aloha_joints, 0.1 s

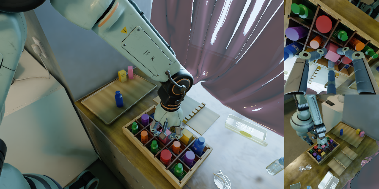R joints 25 21 109 8 40 -113, 398 -193 80, 0 1 -100, 15 99 1, 31, tips 0 -22 147, 21 12 147, -21 11 147. Torso joints 149. Base. Camera 102 -340 573, 55 48 -68, 64 -77 -3
[0.439, 0.367, 1.907, 0.148, 0.691, -1.964, 0.22, 0.000, -0.022, 0.147, 0.021, 0.012, 0.147, -0.021, 0.011, 0.147, 0.149, 0.000, 0.000, 0.000]

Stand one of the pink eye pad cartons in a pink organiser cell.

[0.442, 0.373, 1.907, 0.149, 0.685, -1.968, 0.26, 0.000, -0.026, 0.147, 0.024, 0.014, 0.147, -0.024, 0.013, 0.147, 0.149, 0.000, 0.000, 0.000]
